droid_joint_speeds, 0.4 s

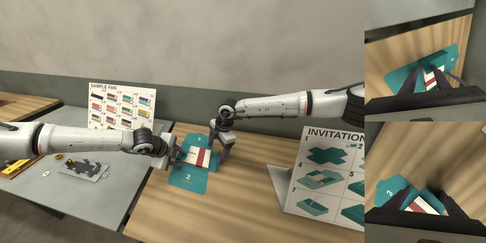R joints 103 45 -121 93 -84 67 130, 504 -270 19, 5 -1 -100, -100 -8 -5, 100. L joints 96 15 -115 95 -102 33 144, 496 -93 31, 26 -51 -82, 74 -44 51, 50. Torso joints 367. Base. Camera 153 -19 501, 78 -18 -59, -22 -97 0

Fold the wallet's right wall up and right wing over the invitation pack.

[-0.03, -0.11, 0.01, -0.08, 0.01, 0.03, 0.04, 0.22, 0.00, 0.00, 0.00, 0.00, 0.00, 0.00, -0.01, 0.61, 0.000, 0.000, 0.000, 0.000]
